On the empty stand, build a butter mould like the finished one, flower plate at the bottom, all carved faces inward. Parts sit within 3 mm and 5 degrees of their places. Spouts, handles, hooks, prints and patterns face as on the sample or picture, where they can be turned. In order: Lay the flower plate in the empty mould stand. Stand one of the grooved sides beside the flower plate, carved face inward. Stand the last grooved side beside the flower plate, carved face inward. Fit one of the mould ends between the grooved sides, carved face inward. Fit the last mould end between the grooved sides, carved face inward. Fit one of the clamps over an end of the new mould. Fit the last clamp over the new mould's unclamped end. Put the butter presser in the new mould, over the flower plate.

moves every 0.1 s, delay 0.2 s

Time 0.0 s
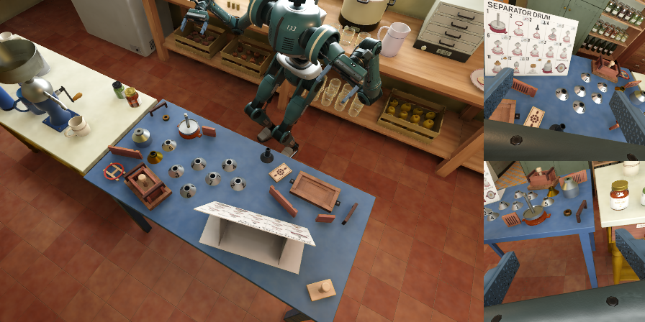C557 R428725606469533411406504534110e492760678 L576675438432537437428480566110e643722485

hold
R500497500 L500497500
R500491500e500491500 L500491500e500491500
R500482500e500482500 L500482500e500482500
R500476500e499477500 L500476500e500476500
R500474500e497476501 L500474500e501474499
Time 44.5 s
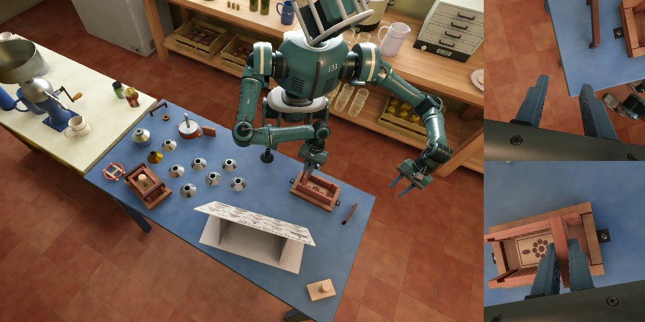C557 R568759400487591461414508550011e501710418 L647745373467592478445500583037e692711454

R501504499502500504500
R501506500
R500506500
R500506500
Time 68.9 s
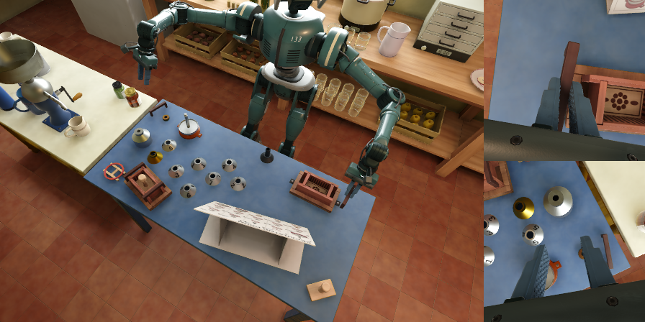C557 R389710490472592472430500571037e423680575 L600753376476590463417500555012e654705461

L493511507500499501500
hold
hold
hold
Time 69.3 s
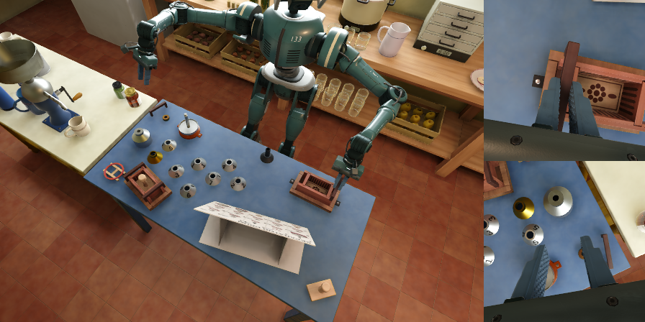C557 R389710490472592472430500571037e423680575 L594756382477590462414500552012e655706462

hold
hold
L500499499
hold
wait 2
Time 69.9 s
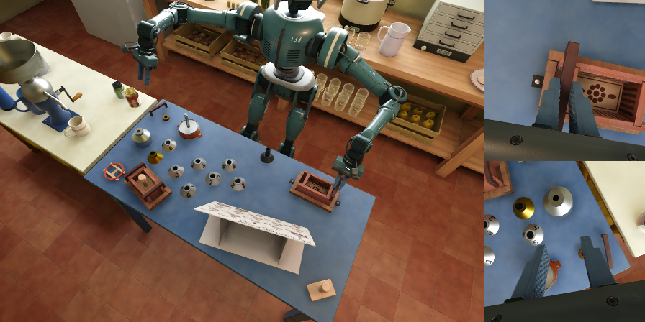C557 R389710490472592472430500571037e423680575 L594756382477590462414500552012e655706462

L500501500
L500503500501499499500
L500505501
L500505501
L501506501
L500506500
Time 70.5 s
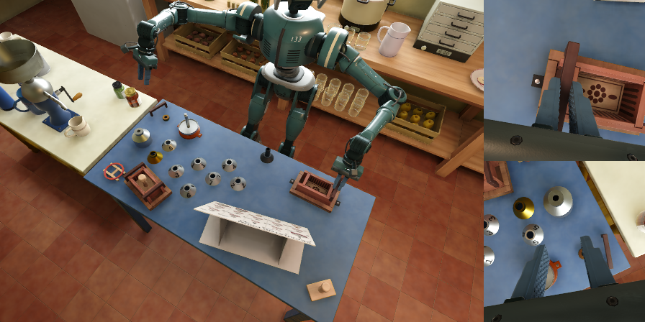C557 R389710490472592472430500571037e423680575 L594758382478590463414500551012e654706461

L500506500
L500505500
L501505500
L500505500
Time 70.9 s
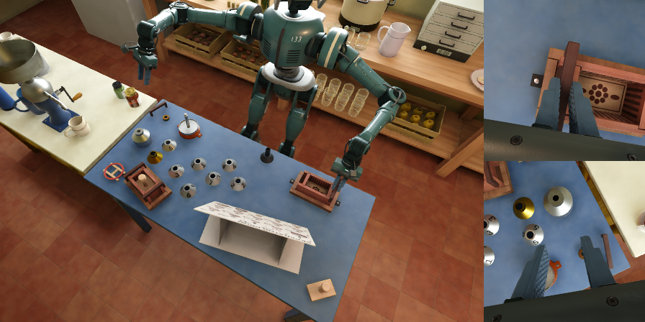C557 R389710490472592472430500571037e423680575 L594760382478590463414500551012e654707462

hold
L501504501
hold
hold
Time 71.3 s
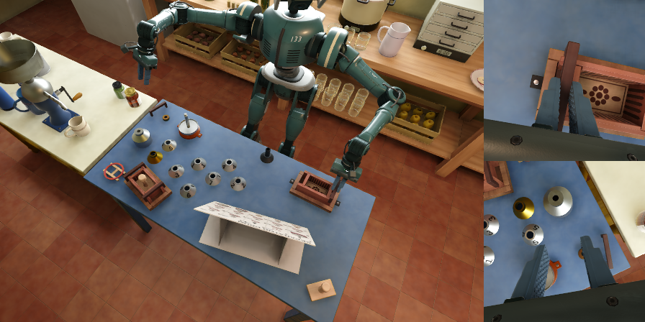C557 R389710490472592472430500571037e423680575 L594761382478590462414500551012e654707462

L503504503502500498500
L504505505
L503507505
L502510504502500499500
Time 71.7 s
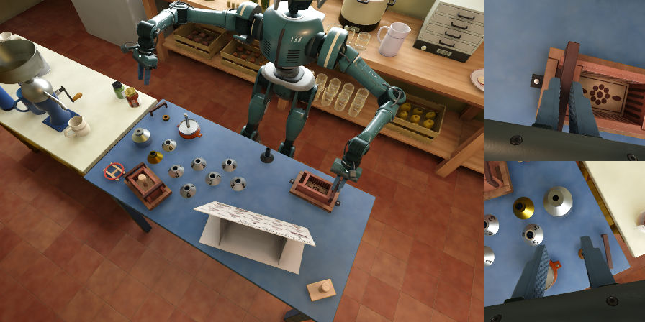C557 R389710490472592472430500571037e423680575 L594761382478590462414500551012e654707462

L502510503
hold
hold
hold
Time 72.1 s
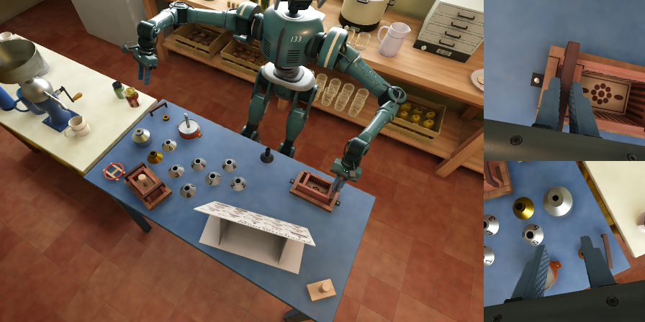C557 R389710490472592472430500571037e423680575 L595762383478590462414501551012e655707462

L502509503
L502513503
L502515503503499499500
L502515504
L502514504503500498500
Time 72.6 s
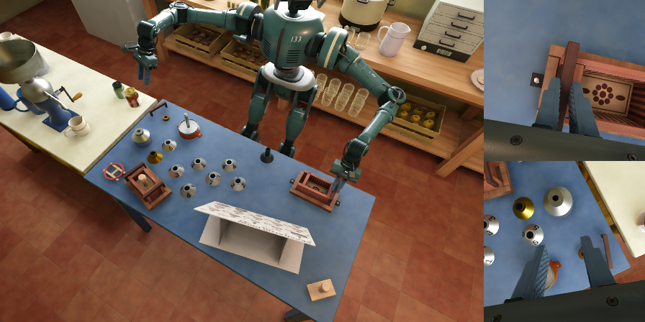C557 R389710490472592472430500571037e423680575 L595764383478590462414500551012e654708462

L502513504
hold
hold
L501506502503500499500
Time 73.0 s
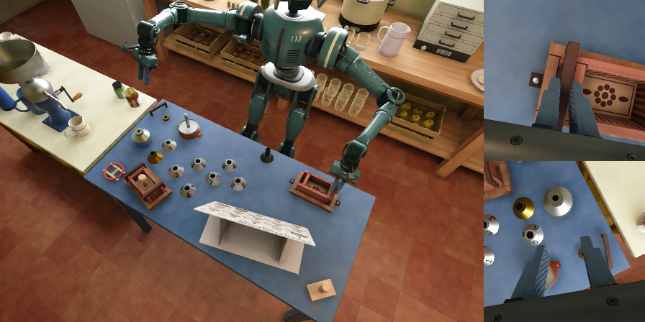C557 R389710490472592472430500571037e423680575 L595766383478590462414501550012e654709462

L500503499502500499500
L499502499
L500502500
hold
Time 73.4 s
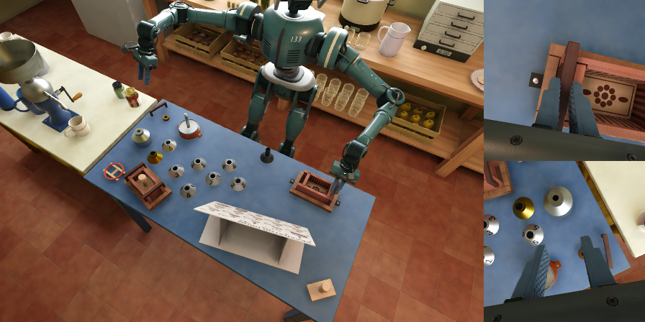C557 R389710490472592472430500571037e423680575 L594766383478590462414500551012e654709462

hold
L500502500500500500513
hold
hold
hold
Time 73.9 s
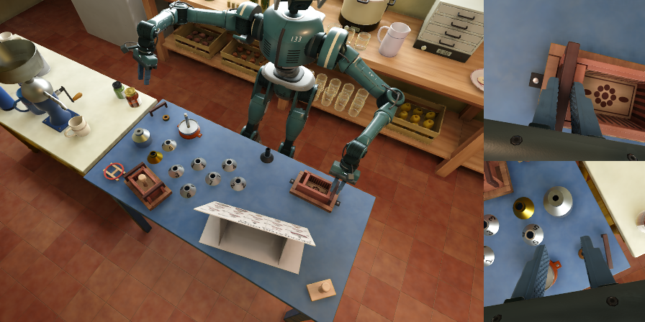C557 R389710490472592472430500571037e423680575 L595767383479590463414500551024e654709462

R499497505 L500495500
R498492515 L500486500
R495491529 L500474500500500500531
R493497542499501501500 L499465501
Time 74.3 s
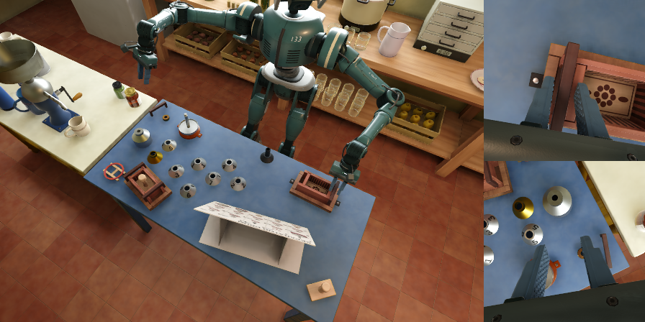C557 R389709491472592472430500571037e423680576 L594765383479590463414500551025e654709462

R492512544 L498460501501499500500
R494531537 L496457502
R495544526500501500500 L494457502500499500500
R496550518 L492458503500498500500
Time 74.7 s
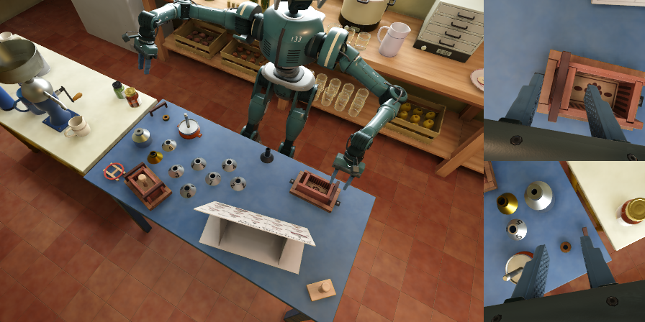C557 R386713510470591471431500572037e426684593 L594747383479591463413500550056e654704461

R498552513500500501500 L490458503501497500500
R498553510 L486460504501496500500
R498553507 L480466507501494500500
R498553506 L473474510501492500500
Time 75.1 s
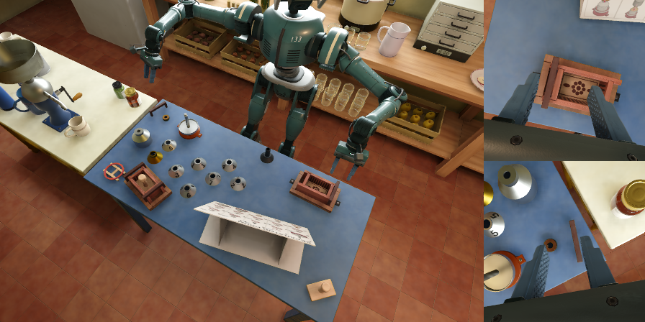C557 R385732515470591471431500572037e429687601 L590731384480591463412500547056e652703458

R499552505 L467485511501491500500
R499552503 L464495512501490500500
R499546502 L469502510501491499500
R500536501 L479508507501494499500
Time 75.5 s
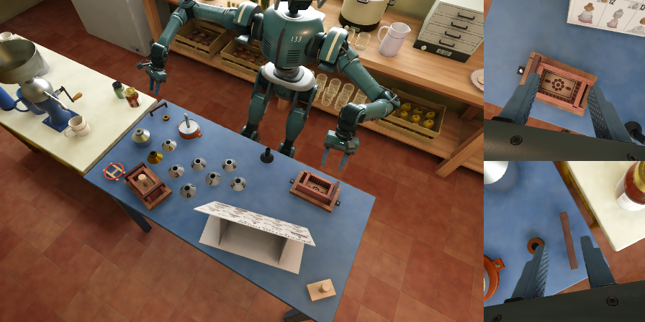C557 R384758518470591471431500572037e429689601 L576721389485591462406499534056e640704449

R501522500 L490509504500497500500
R500509500
R500501500 L500501500
hold
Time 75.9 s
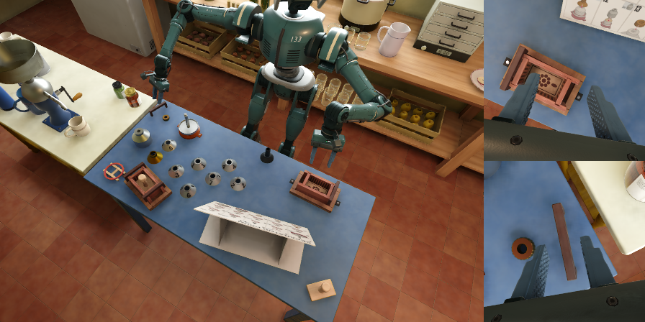C557 R384769518470591471431500572037e428690599 L570724391489592461404500528056e636706447

hold
hold
hold
R500500499
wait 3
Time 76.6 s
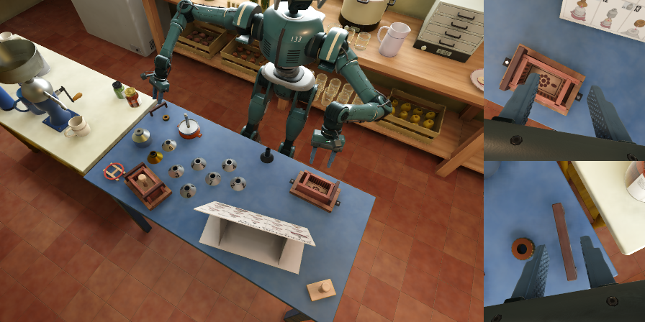C557 R384769518470591471431500572037e428690599 L570724391488592461404500529056e636706447

R498507498
R496514495501501500500
R496518495
R497517497500500501500
R499514500
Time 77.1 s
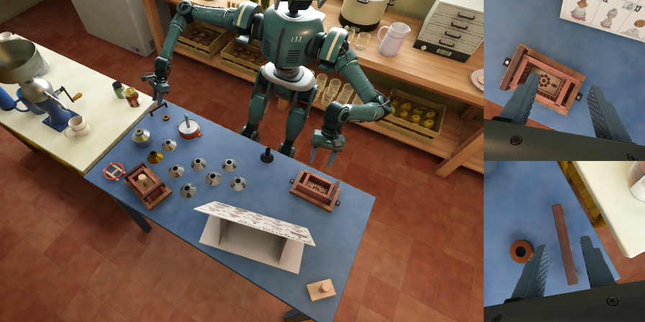C557 R384771517470591472431500573037e427691596 L570724391488591461404500529056e636706447

R500511500
hold
R500502500
hold
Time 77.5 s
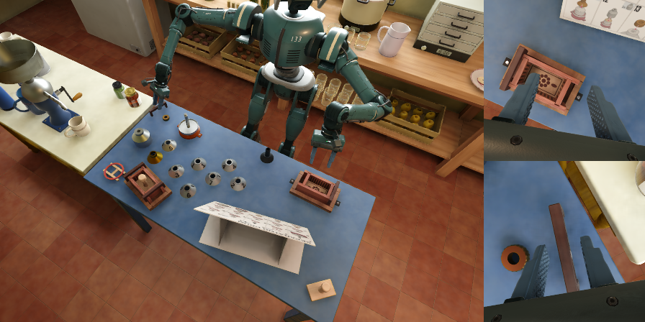C557 R383778516469591472432499573037e426693593 L570724391488592461404500529056e636706447

R500500500500500500463
hold
hold
hold
